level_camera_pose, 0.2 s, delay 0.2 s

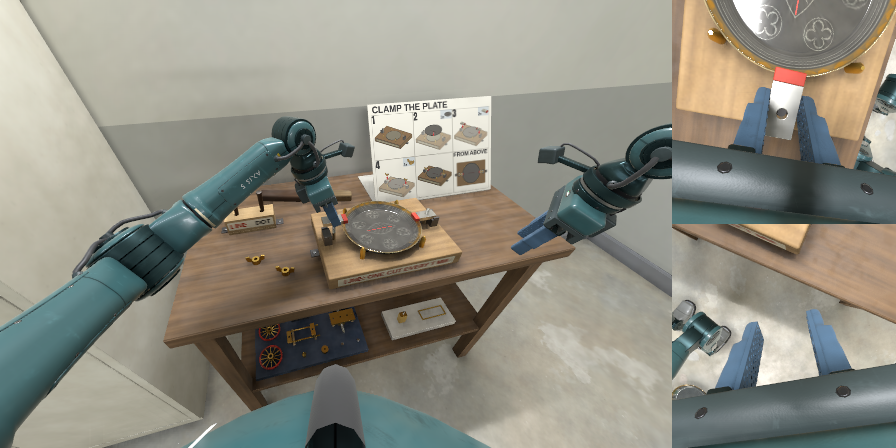R 347 324 329, -24 94 23, 65 -1 76, 40. L -6 367 449, 33 94 8, 24 0 -97, 25. Base. Head 0 41. Camera 481, 0 66 76, 100 0 0
R587581332476594523565499576040 L499592362533594508524500403025 B500500500 E500500

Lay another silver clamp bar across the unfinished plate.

L500595362533594508524500403000
